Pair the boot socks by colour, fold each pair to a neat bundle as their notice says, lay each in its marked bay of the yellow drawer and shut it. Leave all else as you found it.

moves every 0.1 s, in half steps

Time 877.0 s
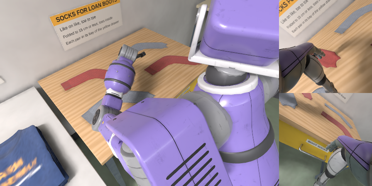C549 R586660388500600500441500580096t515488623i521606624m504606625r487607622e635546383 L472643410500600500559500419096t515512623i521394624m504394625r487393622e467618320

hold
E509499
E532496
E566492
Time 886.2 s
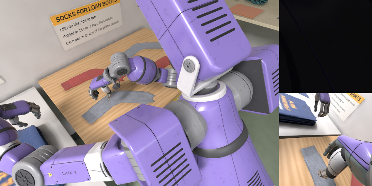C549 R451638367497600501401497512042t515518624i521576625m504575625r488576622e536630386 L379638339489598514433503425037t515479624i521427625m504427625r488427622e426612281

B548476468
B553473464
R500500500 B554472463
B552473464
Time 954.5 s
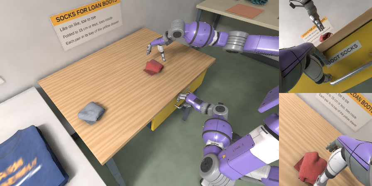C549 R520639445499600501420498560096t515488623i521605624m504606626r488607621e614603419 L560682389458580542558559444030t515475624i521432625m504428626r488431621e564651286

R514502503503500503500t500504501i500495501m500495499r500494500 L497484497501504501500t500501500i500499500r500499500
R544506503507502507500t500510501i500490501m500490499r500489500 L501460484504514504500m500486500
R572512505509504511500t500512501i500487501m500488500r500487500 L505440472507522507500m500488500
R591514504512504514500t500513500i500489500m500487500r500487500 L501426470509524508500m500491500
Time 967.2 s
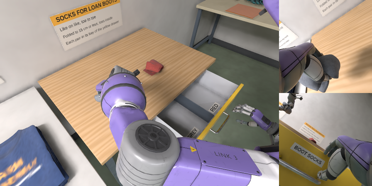C549 R627676362442557559460418540057t515511624i521583625m504583625r488584622e706623364 L465634359498600501580502440014t515474625i521445626m504446626r487452622e500567271

R502406530525500524500r500501500 L612504496499506499500e500496486
R484416540520500519500t500497500i500503500m500503500r500502500 L613502498499506499500e501494496
R463436553t500492500i500508500m500508500r500508500 L610504498499506499500e503490506
R445452566504500504500t500487500i500513500m500513500r500513500 L610506498499506499500e505486513
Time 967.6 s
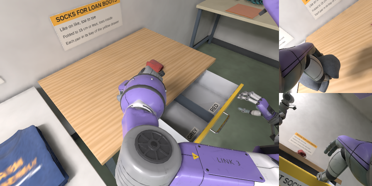C549 R623658370436542565471409529065t515507624i521587625m504587625r488588622e706616371 L489634358498600501578502437014t515474625i521445626m504446626r487452622e500566269

R431468575t500485500i500515500m500516500r500516500 L610506498499506499500
R424476579t500486499i500511500m500514500r500514500 L609512496497506497500
R424476579i500507499 L605518498500506497500
R424476579i500504499 L602530498500506497500e508502549
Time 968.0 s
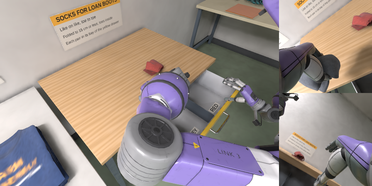C549 R610653384436541565471409529096t515490624i521603625m504604626r487605622e702616377 L509636358499600500575501434014t515474625i521445626m504446626r487452622e501565275

R421474582497500497500i500503499 L603540496499506499500
R420474581493500493500 L599546498499506499500
R418472580488500489500 L596550498499506499500
R420470575484500485500e465508533 L586556497499506499500e519532573
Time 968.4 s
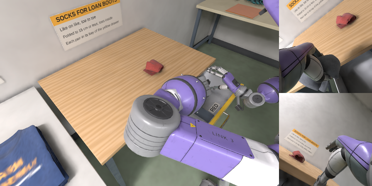C549 R593648401437545564468411532096t515488623i521606624m504606625r487607622e696618382 L530645358500600500572501431014t515474625i521445626m504446626r487452622e503568289

R418466577483500483500e457510536 L573566496e520542569
R418468574483500483500e450516535 L554580496500504500500e517556558
R418470571481500485500e441522535 L531592496e512568542
R419476564480498481500e432518540 L517600497e511574529
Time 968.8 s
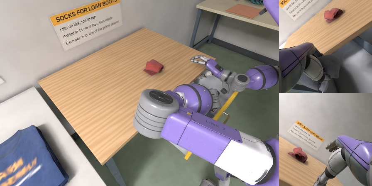C549 R574641418445561557457421544096t515488623i521606624m504606625r487607622e685622389 L545662357500600500570500429013t515474625i521445626m504446626r487452622e507580302

R418482557477496475500e423508546 L513604498e512576525
R416488550474494472500e415498549 L514600505e519574526
R418492546474494472500e408490547 L522590515e526570531
R419494541474494472500 L529578525e533564535
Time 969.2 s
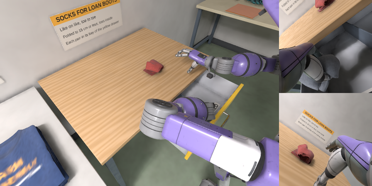C549 R557639428457579543442439554096t515488623i521606624m504606625r487607622e668622399 L548683359500600500570500429013t515474625i521445626m504446626r487452622e511595308

R420496540472492471500 L539566535501500499500e536570529
R419498541472492471500 L543560539e537582516
R416496541472492471500 L545554543e540590508
R416496541472494471500 L542550540e542586502
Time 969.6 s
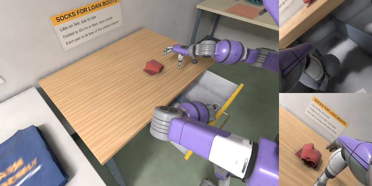C549 R543639434471592527430460560096t515488623i521606624m504606625r487607622e646617405 L555695365500600500570499429013t515474625i521445626m504446626r487452622e519611312

R417498540474494472500 L539546537e544580498
R420498540475494474500 L533540532e541566498
R427500536478494474500 L523534522
R437498531481496476500 L517528517t500496499
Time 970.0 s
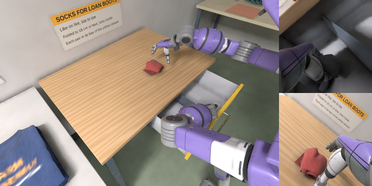C549 R527639442489599509422486561096t515488623i521606624m504606625r487607622e620607405 L563704373500600499570499429013t515474625i521445626m504446626r487452622e527625313

R457498519487496485500 L512518511t499502501i500495502m500494502r499491502
R482500507 L504508504t499517501i500474503m499476503r497469504
Lt500529500i500465501m500464501r499454501
R500500500 Lt500528498i499465497m500465498r501461498
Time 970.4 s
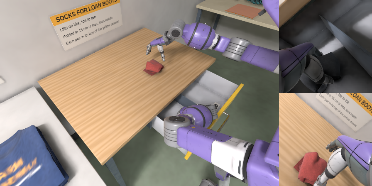C549 R520639445499600501420499560096t515488623i521606624m504606625r487607622e608602401 L565708375500600500570500429040t514484626i522428629m503430628r485432626e529627313

Li499477496r503479496
Lt500507499i500489498m500489498r502490497
Li500497499
hold
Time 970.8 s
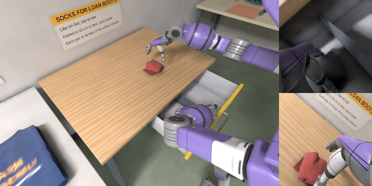C549 R520639445498600501420498560096t515488623i521606624m504606625r487607622e608602401 L565708375500600500570500429093t515508624i521399626m504401626r487400622e529627313

Lt500499500
hold
hold
hold
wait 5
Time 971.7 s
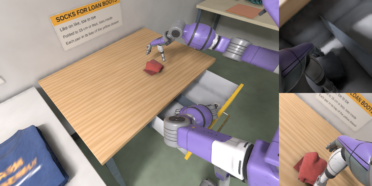C549 R520639445498600501420498560096t515488623i521606624m504606625r487607622e608602401 L565708375500600500570500429092t515507624i521400625m504400626r488399622e529627313

R500530500 L500476500
R500560500 L499450499
R500572500 L494430497e475462503
R500560500 L491422492e472454503
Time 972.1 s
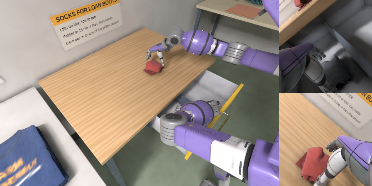C549 R520650445499600501420498560096t515488623i521606624m504606625r487607622e608606400 L564697374500600501570500429092t515507624i521400625m504400626r488399622e526622313

R500550500 L487410488e466450498
R500548500 L484400485499500501500t500497500i500503500m500502500r500503500e463446492
R500542500 L483404486500500503500t500495500i500505500m500504500r500505500e466448492
R500538500t500502501i500497501m500498500r500497500 L486416486504500504500t500495500i500505500m500505500r500505500e472454492
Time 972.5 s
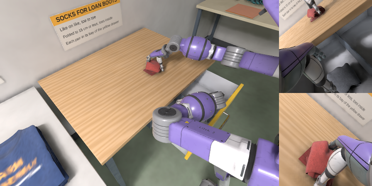C549 R520660445499600501420498560096t515488623i521606624m504606625r487607622e608610398 L561677371499600501570502429084t515503624i521404625m504403625r488403622e518611312

R500524500t500507501i500492501m500492500r500492500 L486434486513502512500t500495500i500505500m500505500r500505500e483468495
Rt500512501i500489501m500488500r500488500 L486446486522504521500t500495500i500505500m500505500r500505500e489476497
Rt500514501i500488500m500488500r500489500 L487464488526506525500t500496500i500505500m500505500r500505500e494486500
Ri500489500m500488500r500489500 L487470490529506525500t500496500i500505500m500505500r500505500e499492501
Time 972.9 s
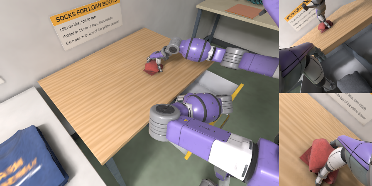C549 R519661445498600502420498560080t514499624i521592625m504596625r488593622e607612398 L557666369485597517566523429073t515497624i521410625m504409625r488409621e515606311

Ri500488500m500487500r500488500 L487472490529506525500t500496500i500505500m500505500r500505500e500492503
R503506500i500488500m500488500r500488500 L488474489529504525500t500496500i500505500m500505500r500505500e503500503
Rt501507499i500488500m500488500r500488500 L488478489527504526500t500496500i500505500m500505500r500505500e501518496
Rt501512500i500488500m500488500r500488500 L490480485527506526500t500496500i500505500m500505500r500505500e501526490
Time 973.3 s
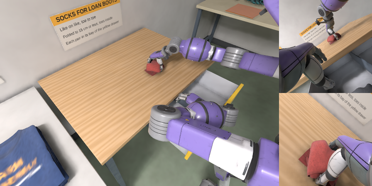C549 R520661445498600501420498560064t514500624i521579626m504580625r488578622e607611397 L554660367468587537557549434062t515492624i521417625m504415626r488415621e516606311

Rt501514500i500488500m500488500r500488500 L491486475527508523500t500496500i500505500m500505500r500505500e498526484
Rt500514500i500487500m500488500r500488500 L495490465529510522500t500496500i500505500m500505500r500505500e494532475
Rt500514500i500488500m500488500 L498496456529512519500t500496500i500505500m500505500r500505500e489556448
Rt500514500i500493499m500495500r500494500 L499500449529514519500t500496500i500505500m500505500r500505500e486564431
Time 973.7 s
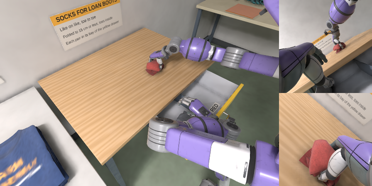C549 R520661445498600501420498560038t515512624i521566626m504565625r487565622e607611398 L553657360460572557542570442050t515488624i521423625m504422626r488422621e514614305

Rt500513500i500494499m500495500r500496500 L502504443529516519500t500496500i500505500m500505500r500505500e489558428
Rt500513500 L507504440529516519500t500496500i500505500m500505500r500505500e491548431
Rt501514500 L513506432523518514500t500496500i500505500m500505500r500505500e491542425
Rt501515500 L521508423516520510500t500495500i500505500m500506500r500505500e490536415
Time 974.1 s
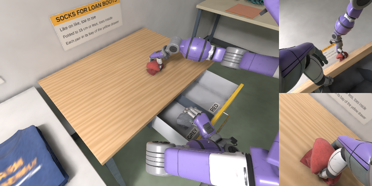C549 R520661445499600501420498560030t515517625i521562625m504562626r487562622e607611398 L556657347461555574527584452039t515483624i521429625m504428626r488428622e512624290

Rt501508500r500498499 L531508410507522504500t500495500i500505500m500506500r500505500e492534398
Rt501511498i499495499m500496499r500492499 L538510406501522501500t500495500i500505500m500506500r500505500e496530386
Rt501516496i499491498m500493498r500491500 L540514403500524500500t500495500i500505500m500506500r500505500e499520377
Rt502520495i499490497m500493498 L540520406500524500500t500495500i500505500m500506500r500505500e506512375
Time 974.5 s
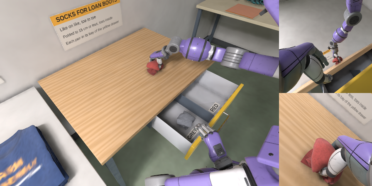C549 R520661445499600501420499560018t515524624i520557624m504558625r487556622e607611398 L565658327472553580518585450026t515477625i521436626m504436626r488434622e512630267

Ri500493498 L536538421497518500500t500495500i500505500m500506500r500505500e516512388
Rt501513497 L531560436494514500500t500495500i500506500m500506500r500505500e528516402
L522582457493508499500t500495500i500506500m500506500r500505500e535522423
R499502501i500494498m500497499r500498499 L512600473493504499500t500494500i500506500m500506500r500505500e541528443
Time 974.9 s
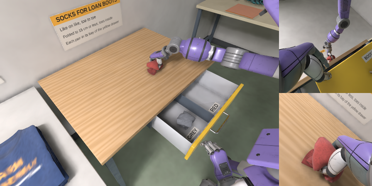C549 R520661445499600501420498560014t515527623i521556624m504557624r487554622e607611398 L571672315479556580514583446013t515471625i521443626m504444626r488441622e517634247

R499478501t501512497m500496499 L503606489t500494500i500506500m500506500r500505500e544534462
R499448501r500497499 L500602497t500494500i500506500m500505500r500505500e545534474
R501418501t501511498i499494499 L499564499t500494500r500505500e529522487
R500404500t500509498i499495499 L499526499t500494499r500504500
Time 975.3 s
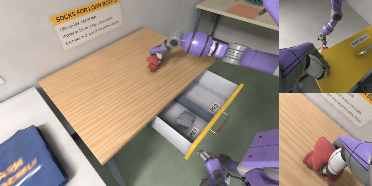C549 R520649445498600502420498560013t516528623i521556625m504556625r487553622e608608399 L571689314479556580514583445000t515463625i521449626m504449626r488447622e526641241

R500400500t500508499r501497500 Lt500494499
R500402500t500507499i500496499m501497500 Lt500495500
R500436500t500505499
R500476500t500505500i500497500r500497499 Lt500497499i500503499m500501499
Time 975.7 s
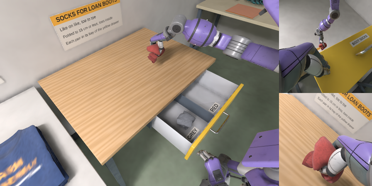C549 R520633445498600502420497560014t515527624i521556625m504556626r488552623e608600401 L571689314479557580514582445000t515460625i521448626m504450626r488449622e526641241

Rt500504499m500497499 Li500503499
Rt500505499r500497499
Rt500505499r500497499 Lt500496499i500503499
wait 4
Rt500505499
Rt500505500
hold
hold
Rr501498500
Rm500497500r501497500
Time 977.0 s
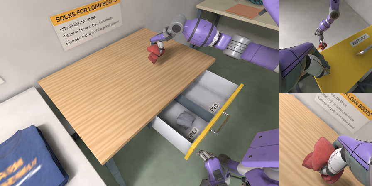C549 R520633445498600501420498560016t515525625i521555626m504555626r487550623e608599401 L571689314479557580514582445000t515459624i521449626m504450625r488449622e526641241

hold
hold
Rt500506499i500497499
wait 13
R536502474
R572504447e596536533
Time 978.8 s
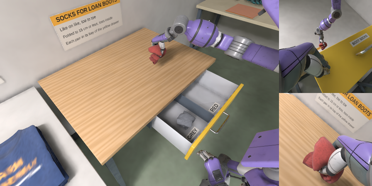C549 R522633443498600501420498560015t516524625i521555626m504554626r487549623e611601403 L571689314479557580514582445000t515459624i521449626m504450625r488449622e526641241

R592506436499498499500e611532532
R591504434e604522522
R589506433
R589506433
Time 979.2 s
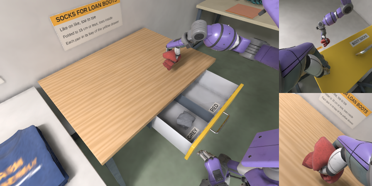C549 R543634428498600502420498559015t516524625i521555626m504554626r487549623e634607408 L571689314479557580514582445000t515459624i521449626m504450625r488449622e526641241

R589504433497498497500
R589506433
R588512434497496497500
R585520437e590492490
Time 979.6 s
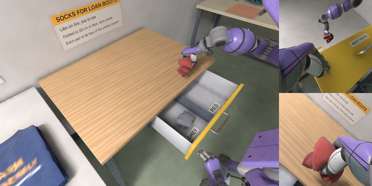C549 R562636415499600501418499558015t516524625i521555626m504554626r487549623e652609408 L571689314479557580514582445000t515459624i521449626m504450625r488449622e526641241

R581532442
R577544443
R572556445499498499500
R567562450
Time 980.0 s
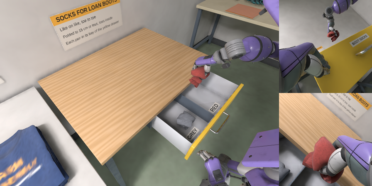C549 R578646403500600501418499557015t516524625i521555626m504554626r487549623e670607404 L571689314479557580514582445000t515459624i521449626m504450625r488449622e526641241

R557574458499498499500
R542582468
R525594480
R514602488
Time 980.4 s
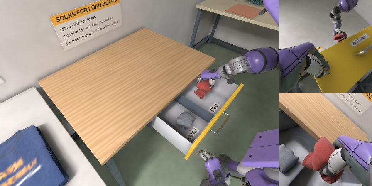C549 R585661398500600501418500557015t516524625i521555626m504554626r487549623e680608399 L571689314479557580514582445000t515459624i521449626m504450625r488449622e526641241

R511604497
R514600503e505524489
R521588512
R527576523
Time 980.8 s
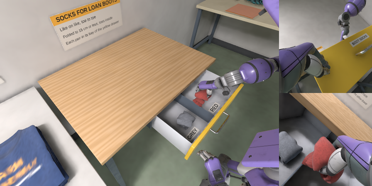C549 R589684399500600500418500557015t516524625i521555626m504554626r487549623e681614396 L571689314479557580514582445000t515459624i521449626m504450625r488449622e526641241

R536568532
R542560537
R542554540
R543552541
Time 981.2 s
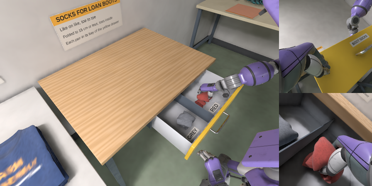C549 R598697407500600500418500557015t516524625i521555626m504554626r487549623e685614394 L571689314479557580514582445000t515459624i521449626m504450625r488449622e526641241

R540546539500500500500
R536542535
R529538528
R522534521i500498500
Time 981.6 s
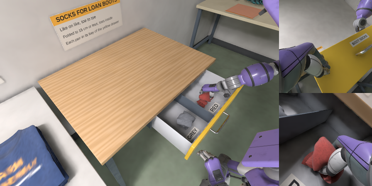C549 R604705413500600500417500556015t516524625i521555626m504554626r487549623e686614393 L571689314479557580514582445000t515459624i521449626m504450625r488449622e526641241

R513522512t499497500i501509502m500509501r498511502
Rt499481501i501527503m499529502r498534503
Rt499471500i500540500m500540500r498544500
Rt500473498i499530498m500530498r502532498
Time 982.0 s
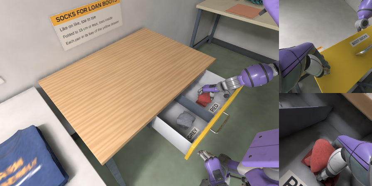C549 R606708415500600500417500557060t515507627i522582629m503582629r485581626e686615393 L571689314479557580514582445000t515459624i521449626m504450625r488449622e526641241

Rt500486497i499518496m501516497
Rt500496499m500508498r502509497
Ri500504499m500505499
hold
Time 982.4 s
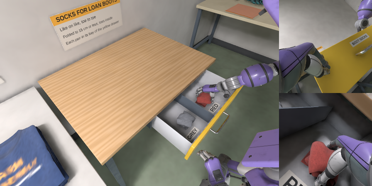C549 R606708415500600500418500557092t515493624i521600625m504600625r487600622e686615393 L571689314479557580514582445000t515459624i521449626m504450625r488449622e526641241

hold
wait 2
R500478500
R500454500
R499436501
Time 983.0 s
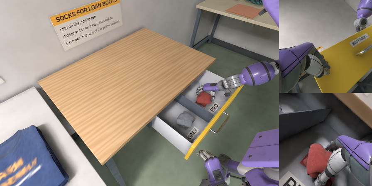C549 R606703415500600500418500557092t515493625i521600626m504600625r487601622e687612394 L571689315479557580514582445000t515459624i521449626m504450625r488449622e526641241

R500430500
R500420500
R501410501
R503408506
